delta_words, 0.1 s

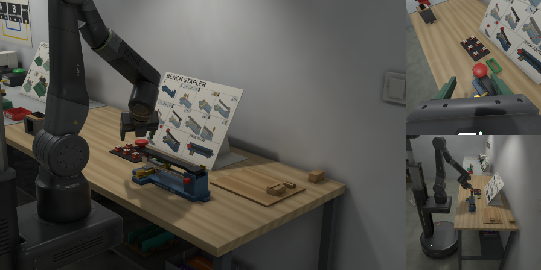R -202 522 1610, -18 71 68, 97 0 25, 80. Base. Camera 668, 1 30 95, 100 -2 0

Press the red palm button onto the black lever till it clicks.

R left 15 up 9 near 49
